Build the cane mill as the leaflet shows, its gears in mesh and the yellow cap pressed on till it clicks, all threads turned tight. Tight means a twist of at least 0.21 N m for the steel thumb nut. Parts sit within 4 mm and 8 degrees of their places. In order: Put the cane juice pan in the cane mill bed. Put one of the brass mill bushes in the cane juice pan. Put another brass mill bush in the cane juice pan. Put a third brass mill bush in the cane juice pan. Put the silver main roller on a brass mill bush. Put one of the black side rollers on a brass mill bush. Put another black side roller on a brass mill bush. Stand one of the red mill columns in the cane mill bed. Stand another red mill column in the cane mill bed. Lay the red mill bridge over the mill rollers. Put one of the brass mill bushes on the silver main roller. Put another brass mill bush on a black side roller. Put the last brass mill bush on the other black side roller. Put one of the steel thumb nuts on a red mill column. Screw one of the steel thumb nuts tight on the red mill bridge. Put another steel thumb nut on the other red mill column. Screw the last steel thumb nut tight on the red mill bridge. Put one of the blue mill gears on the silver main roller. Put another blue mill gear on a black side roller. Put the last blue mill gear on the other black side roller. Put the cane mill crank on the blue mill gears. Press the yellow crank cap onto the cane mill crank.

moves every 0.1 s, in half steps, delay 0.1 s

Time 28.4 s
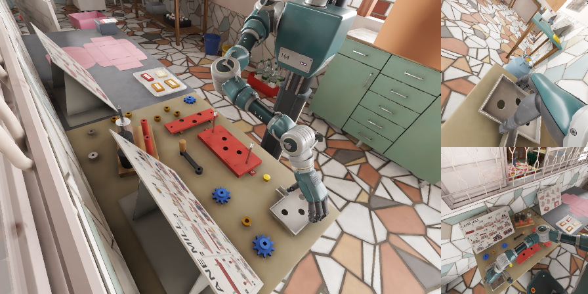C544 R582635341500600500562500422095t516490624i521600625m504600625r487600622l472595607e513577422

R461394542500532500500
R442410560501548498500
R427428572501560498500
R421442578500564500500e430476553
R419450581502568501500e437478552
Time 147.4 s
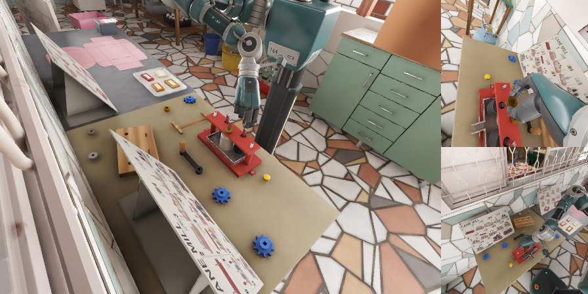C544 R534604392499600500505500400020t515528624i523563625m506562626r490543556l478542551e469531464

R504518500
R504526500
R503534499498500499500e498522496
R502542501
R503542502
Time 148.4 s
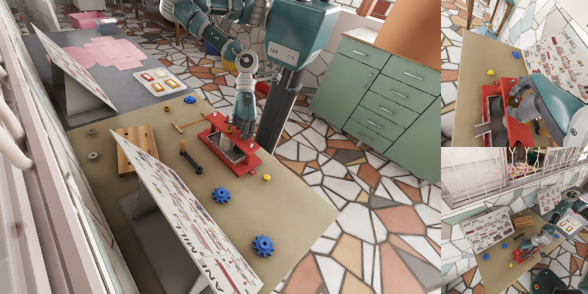C544 R534615392500600500505500400020t514528624i523563625m506562626r490543556l478542551e469539463

Rt501500500i500499500m500499500
R503502499t500499500i500501500m500501500
R503500499t500499500i500502500m500502500
Rt500499500i500503500m500503500
R502496501t500498500i500503500m500503500
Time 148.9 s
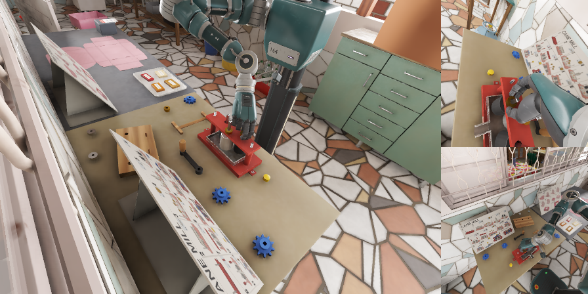C544 R534616392500600500505500400024t515525625i523565625m506565626r490543556l478542551e469539463

R499472502t500492500i500508500m500510500r500499504l500499503
R490446505500506500500t500491500i500510500m500512499
R455442514500522500500t500494500m500509499r500498507l501498506e486456543
R417458525502538501500e478468564
R392488530502550501500i500502500r500501503l500500503e471494574
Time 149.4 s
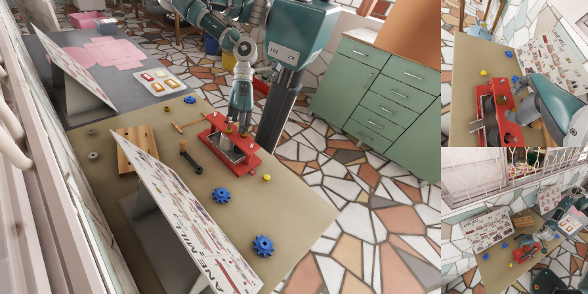C544 R524605395500600500490500400044t515517625i523576625m506577625r490541563l479539557e466532471

R386516533500552500500r500500502l500500502e472516572
R386532533500552500500r500500502l500500502e478524567
R389534535500552500500r500499502e482524565
R392534545502548501500e483526570
R398532555501544503500e485524574
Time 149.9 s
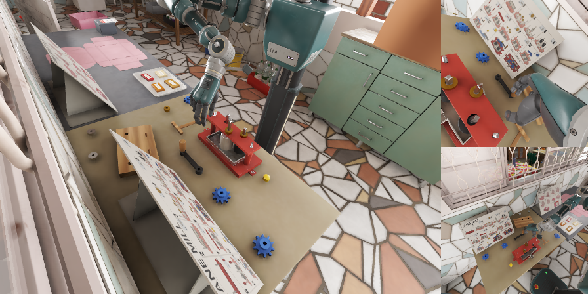C544 R494612404501600500447500415045t515517625i523577625m506577625r490541565l479539559e460537490

R405534569501536503500e488524588
R413534579499530502500e496524595
R421536589500524500500e502520604
R429534595500518500500
R436532599500512500500
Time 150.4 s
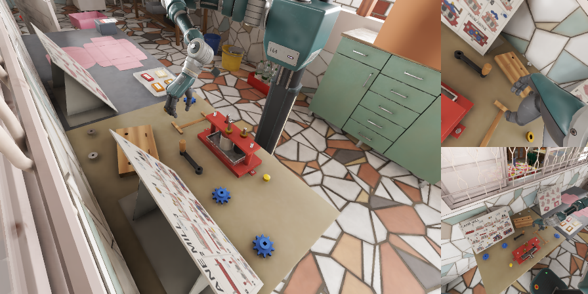C544 R472621426500600500427500432045t515517625i523577625m506577625r490541566l479539559e460543515

R439532601502510501500
R442534601502510501500
R445536596500510500500
R458538575499506502500
R473540549499504502500
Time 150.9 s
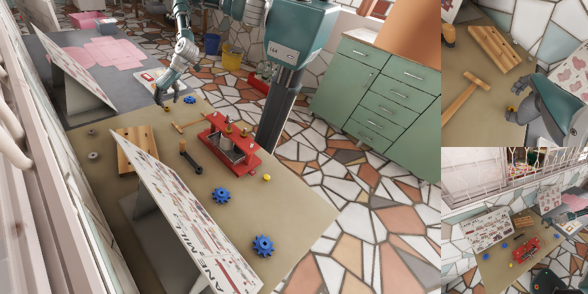C544 R457630451500600500422500438045t515517625i523577625m506577625r490541566l479539559e469548542

R488526523
R498510506
hold
hold
R503510499502502501500t500503500i500498500m500498500
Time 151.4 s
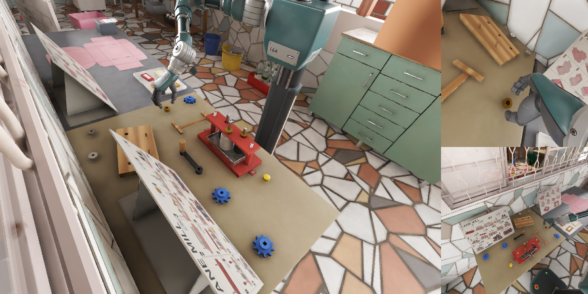C544 R455634454500600500421500438045t515517625i523577625m506577625r490541566l479539559e470549544

R503522499503502502500t500506500i500495500m500495500
R504528498
R504524498t500505500i500495500m500495500
R504514500t500504500i500496500m500495500
Rt500504500i500496500
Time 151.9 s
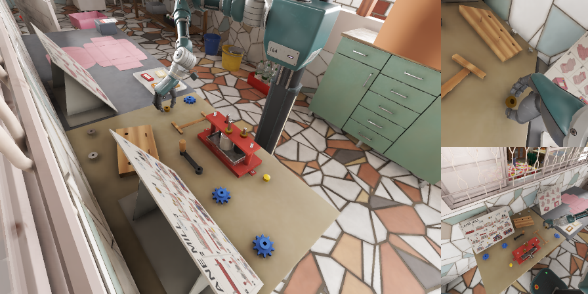C544 R455640453499600501421500439031t515524625i523570625m506570625r490541566l479539559e468550540

R502498501500500500500t500505500i500496500m500495500
Rt500505500i500496500m500495500
Rt500505500i500496500
R503500499t500500499i500495500m500495500
Rt500504499i500499500m500499500
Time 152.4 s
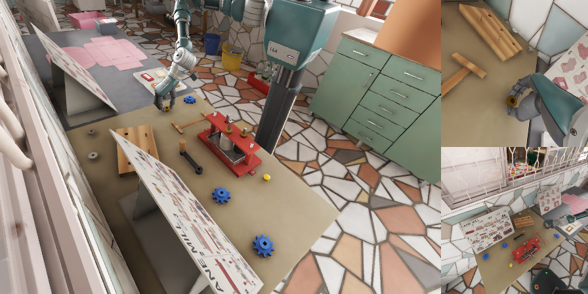C544 R455640454499600501421500439022t515528625i524565626m506564625r490541566l479539559e468550540

Rt501510497i499497499m500497498r500500499l500500499
Rt502517495i499495498m500496497r500500497l501500497
Rt502517495i499493498m500494497
R503494499i499492498r500500497
R504474498t501514496m500493498r500500497l500500498
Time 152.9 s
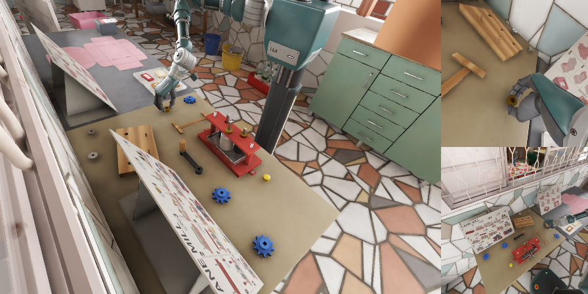C544 R455640454499600501421500439019t515531624i524566625m506564625r490540562l479539556e468550540

R510450492l500500498
R530430469r500500497l500501498
R553422444500502500500
R572430423500504500500t502514496r500501497l500501498
R583446413
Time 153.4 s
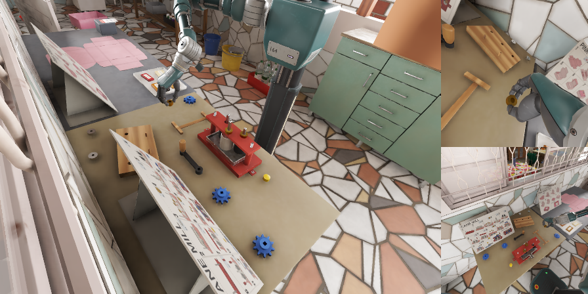C544 R464624443499600501420500440019t515530624i524566625m507564625r490541559l479541554e465548534

R590452413500504500500e466478376
R594452418r499501498l500501498e474472367
R599450428500504500500e486472367
R606452435e498480367
R611454443500504500500e510482363
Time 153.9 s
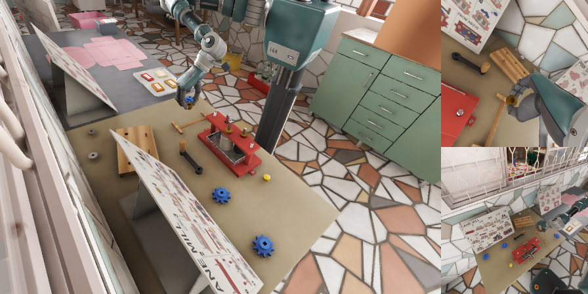C544 R488611422499600500418500443019t515530624i524566625m507564625r490542556l478542551e459542499

R614454450e522478364
R615454455500504500500e531476368
R612460460e545482372
R591482471e540492402
R565502480501502498500e533506431
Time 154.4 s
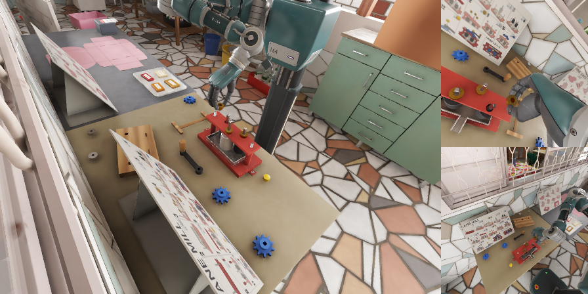C544 R516602411499600500416499445019t515530624i524566625m507564625r490542556l478542551e467537466

R533508490
R512502496500500500500
hold
hold
R504504500
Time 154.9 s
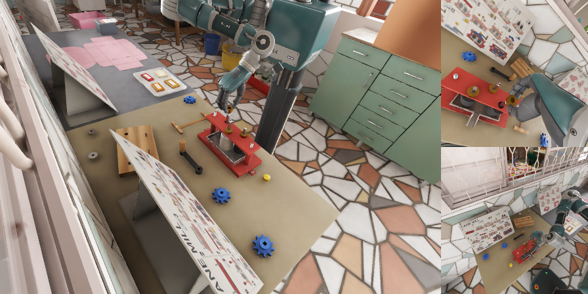C544 R520603410500600500416500446019t515530624i524566625m507564625r490542556l478542551e470538461

R504508500
R504514500
R503518499
R503526499
R502534501
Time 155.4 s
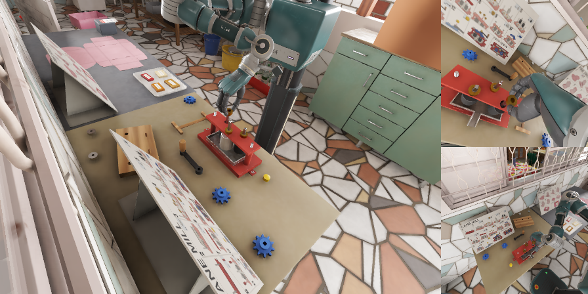C544 R520607410500600500416500446019t515530624i524566625m507564625r490542556l478542551e470541460

R503542502
R503542499
R503528499
hold
R503500502
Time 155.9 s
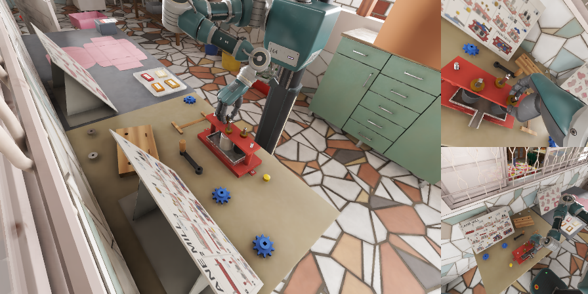C544 R520615410499600501416500446019t515530624i524566625m507564625r490542556l478542551e470546459

hold
Rt502510498i499493498m499495498r500501500
R503502499t501503499i500498499m500498499
Rt500499500i500501500m500501500r500499500
R503502499i500502500r500499500
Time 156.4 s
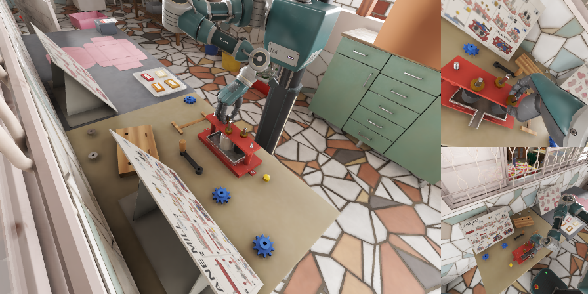C544 R520615410500600501416500446021t515529624i524566625m506564625r490542556l478542551e470547459

Rt500499500i500502500m500502500
Rt500498500i500502500m500503500
R503494499t500494500i500505500m500506500r500500501l500499501
R502470501t500489500i500510500m500511500r500499504e500478504
R496442502i500508500r500501505l501498505e497458512
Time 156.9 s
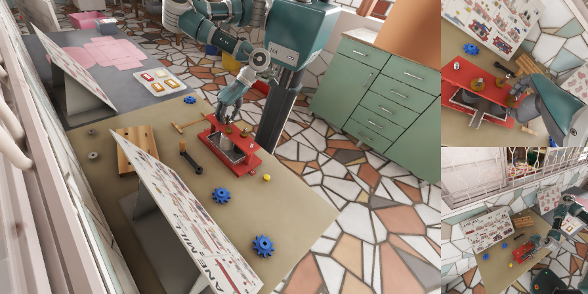C544 R520613410500600501416500446034t515523624i524573625m506571625r490541557l478541552e470545460

R467426500r500499506l501499504e481448545
R433430497500498500500l501498504e469452578
R401462498t500499500r500498503l500499504e460474603
R385496497500498500500r500500502l500500504e462498606
R381522497500498500500r500500502e467514603
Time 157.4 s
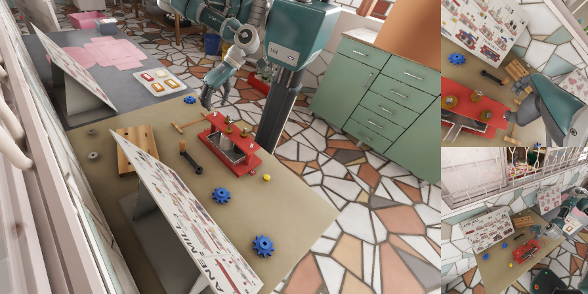C544 R501601410500600501417500445045t515517624i524577625m506577625r490540564l478539558e463536479

R381530497499498502500e478520588
R382534498499498502500r500500501e484520583
R382532498499498502500r500500501e490520570
R381532497499498502500e494518558
R381532497499498502500e496516547
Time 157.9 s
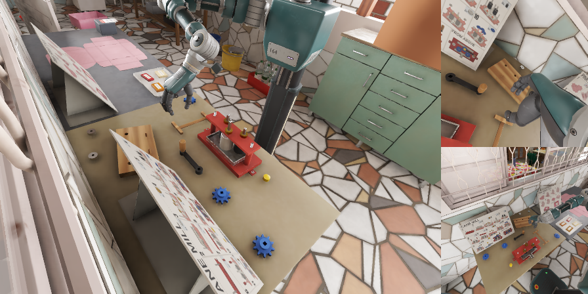C544 R469610409500600501418500443045t515517624i524577625m506577625r490540566l478539560e459541498

R381536497e498518532
R382534495497498501500e499518523
R382532495497496501500e500514512
R382532498
R382532498499498502500
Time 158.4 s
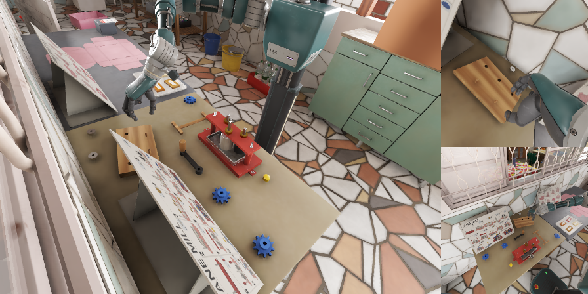C544 R437619408500600500419500441045t515517624i524577625m506577625r490540566l478539560e459545503

R383534496
R382532495499498502500
R383532493
R385534494499498502500
R392536494e509542427
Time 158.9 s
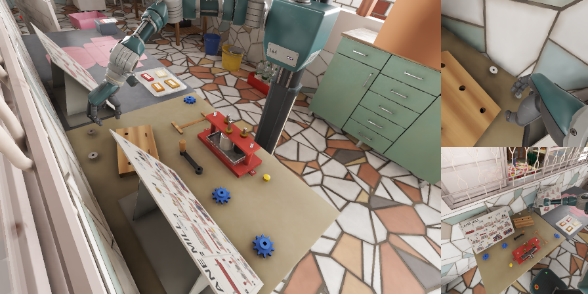C544 R406628408500600501420500439045t515517624i524577625m506577625r490540566l478539560e459552494

R417540496499498502500e515546433
R446540496e518548440
R478530498
R498510496
hold
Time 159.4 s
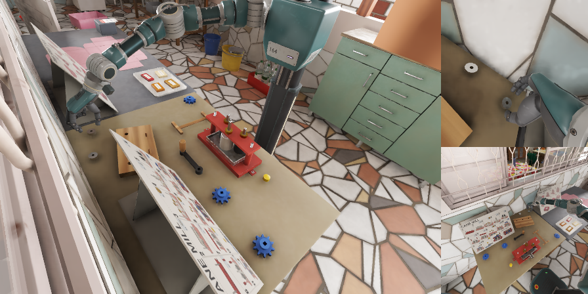C544 R392636408500600500421500439046t515517624i524577625m506577625r490540566l478539560e462560484

hold
hold
hold
R507498500
hold
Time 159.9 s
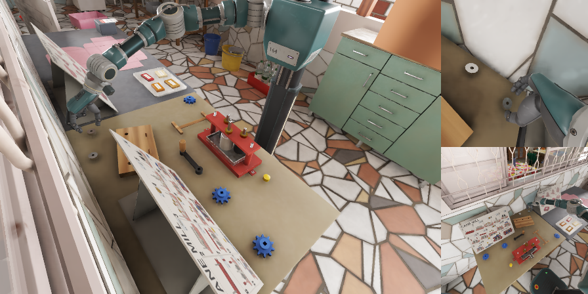C544 R392636407500600500421500439046t515517624i524577625m506577625r490540566l478539560e462560483

hold
hold
R507510500t500503500i500497500m500498500
R507522500503500499500t500505500i500495500m500495500
R504528500i500495500
R504522500t500504500i500495500m500496500
